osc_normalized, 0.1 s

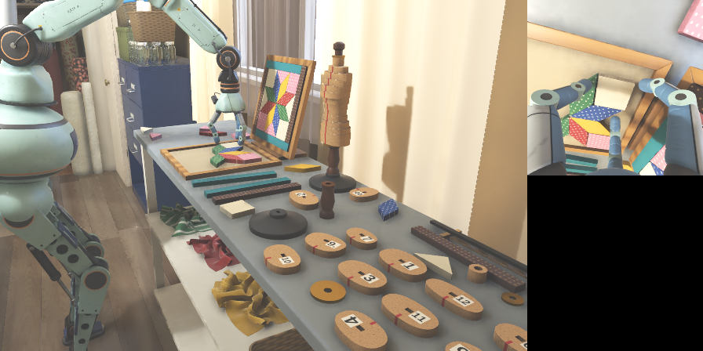R 528 -245 39, 0 -1 -100, 96 -28 0, 76, tips 0 -46 146, 40 23 147, -40 23 147. Base. Camera 25 -1521 394, 41 85 -33, 90 -44 -1

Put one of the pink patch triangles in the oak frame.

[-0.002, -0.011, 0.020, -0.019, 0.033, -0.134, -0.08, 0.000, 0.000, 0.000, 0.000, 0.000, 0.000, 0.000, 0.000, 0.000, 0.000, 0.000, 0.000]
